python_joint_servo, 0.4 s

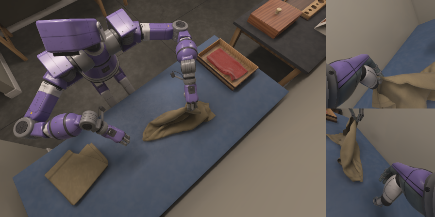R joints 95 65 -68 128 62 -68 39, 468 -170 188, 0 0 -100, 91 42 1, 50, tips 15 14 124, 21 80 125, 4 80 125, -13 80 122. L joints 97 64 -66 106 74 -48 12, 581 215 228, 21 -12 -97, -84 49 -24, 0, tips 10 -48 120, 19 -58 125, 4 -60 125, -12 -53 122. Torso joints 430. Base. Camera 778 -103 1059, -31 23 -92, 64 77 -3
right.servo_j([1.656, 1.136, -1.186, 2.238, 1.082, -1.180, 0.684])
right.gripper.move(0.050)
right.move_thumb(0.015, 0.014, 0.124)
right.move_index(0.021, 0.080, 0.125)
right.move_middle(0.004, 0.080, 0.125)
right.move_ring(-0.013, 0.080, 0.122)
left.servo_j([1.686, 1.116, -1.145, 1.843, 1.291, -0.845, 0.212])
left.gripper.move(0.000)
left.move_thumb(0.010, -0.048, 0.120)
left.move_index(0.019, -0.058, 0.125)
left.move_middle(0.004, -0.060, 0.125)
left.move_ring(-0.012, -0.053, 0.122)
torso.move(0.430)
base.move(0.000, 0.000, 0.000)

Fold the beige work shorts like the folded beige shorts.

right.servo_j([1.655, 1.136, -1.186, 2.237, 1.082, -1.179, 0.684])
left.servo_j([1.692, 1.084, -1.139, 1.808, 1.285, -0.837, 0.202])
left.move_thumb(0.019, -0.074, 0.105)
left.move_index(0.020, -0.037, 0.116)
left.move_middle(0.005, -0.047, 0.120)
left.move_ring(-0.012, -0.054, 0.122)
